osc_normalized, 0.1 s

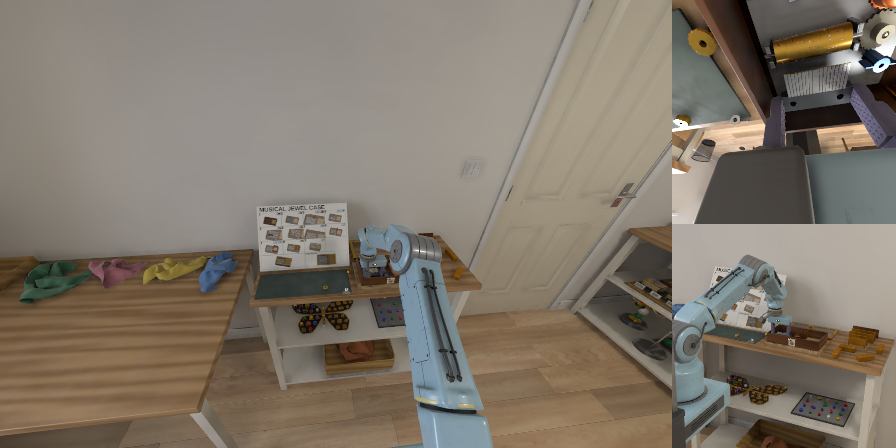R 726 -23 849, 0 0 -100, 0 -100 0, 63. Base. Camera 29 176 1535, 85 -8 -52, -10 -100 0

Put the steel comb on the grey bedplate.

[0.006, -0.001, -0.002, 0.000, 0.000, 0.000, -0.50, 0.000, 0.000, 0.000]
